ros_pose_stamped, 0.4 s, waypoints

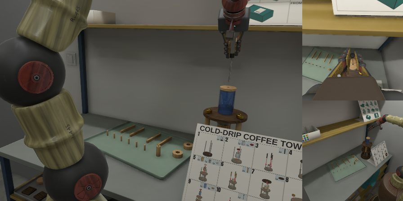R 575 -354 1332, 71 -14 -69, -18 -98 2, 15. Base. Camera -361 -225 1397, 94 17 -28, 19 -98 2
pose: {position: {x: 0.5747, y: -0.3537, z: 1.3322}, orientation: {x: 0.915, y: -0.078, z: 0.393, w: 0.044}}
gripper: {position: 0.0150}
base: {forward: 0.0000, left: 0.0000, turn_left: 0.000}

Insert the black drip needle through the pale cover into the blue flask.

pose: {position: {x: 0.5702, y: -0.3541, z: 1.3245}, orientation: {x: 0.915, y: -0.078, z: 0.393, w: 0.044}}
gripper: {position: 0.0080}
base: {forward: -0.0001, left: 0.0001, turn_left: 0.000}
